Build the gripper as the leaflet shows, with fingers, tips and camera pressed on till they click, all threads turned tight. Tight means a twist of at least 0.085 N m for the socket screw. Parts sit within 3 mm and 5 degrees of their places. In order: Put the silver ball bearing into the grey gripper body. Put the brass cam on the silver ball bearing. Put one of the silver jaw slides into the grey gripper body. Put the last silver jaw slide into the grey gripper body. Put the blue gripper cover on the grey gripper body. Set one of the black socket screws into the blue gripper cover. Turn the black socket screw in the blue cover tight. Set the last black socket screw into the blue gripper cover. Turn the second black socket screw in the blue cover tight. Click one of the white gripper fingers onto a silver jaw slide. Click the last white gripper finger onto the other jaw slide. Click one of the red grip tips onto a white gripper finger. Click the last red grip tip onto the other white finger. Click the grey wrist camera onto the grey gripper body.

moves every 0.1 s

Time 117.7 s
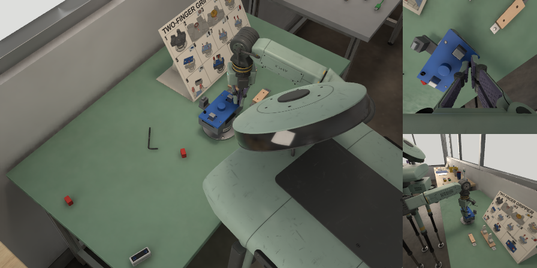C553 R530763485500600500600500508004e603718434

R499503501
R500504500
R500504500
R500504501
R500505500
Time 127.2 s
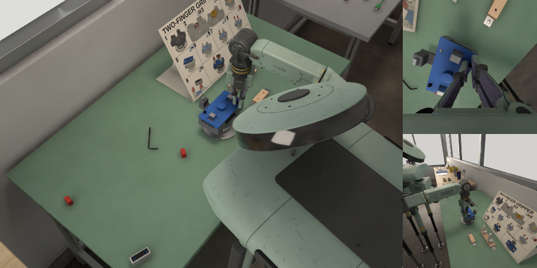C553 R530764485501600499596499470007e602715433

R499499501501556500500e500502501
R499499501501556500500e500499499
R500499501501555501500e501502500
R500499501500554501500e501500499
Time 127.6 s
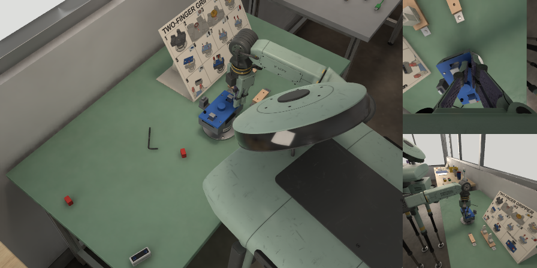C553 R530764486500600500542500409006e602716433

R500499501500550500500e501502501
R500499501500540500500
R499499501500508500500
R499499500501474500507e502514507
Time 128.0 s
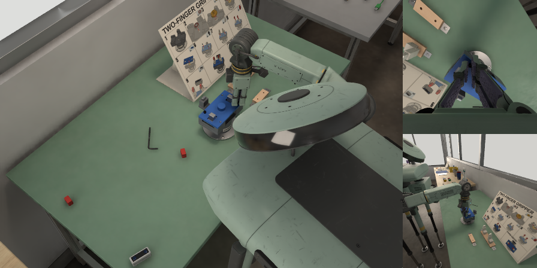C553 R530765486501600500511499401006e602715433

R499499500501453501500
R499499499500446501500
R499500499500445500500e500508505
R500501500500446499500e499496499
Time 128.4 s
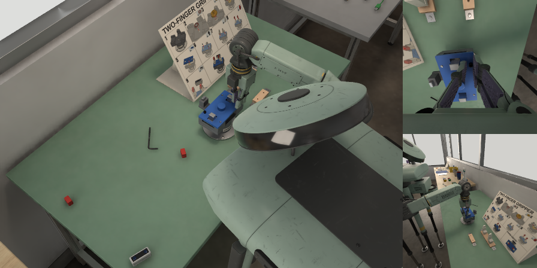C553 R530764485500600500579500438013e603723437

R500500499500445499500e500500500
R500500500500445500500e500501500
R500500500500445500500e501502500
R500500499500446500500e500497498
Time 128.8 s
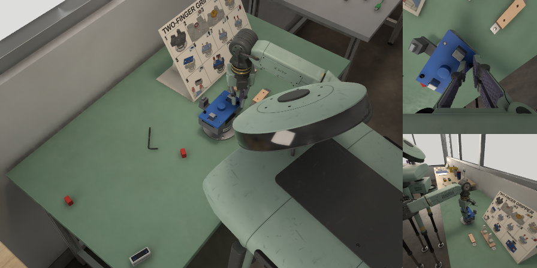C553 R530764485500600500599500517013e603723437

R500500499499450500500
R500500499500460500494e500502501
R499500500500492500500
R500500500500527500500
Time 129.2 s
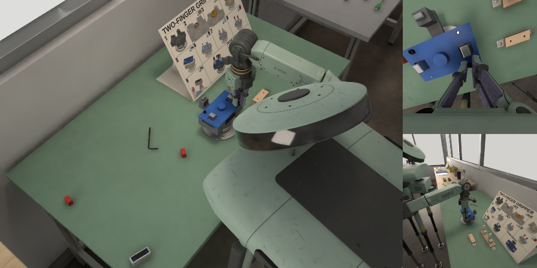C553 R530764485501600500588499548007e603722436

R499500501500546501500
R499500501500554500500e497482492
R499500501500555500500e497489496
R499500501500556500497e500499500
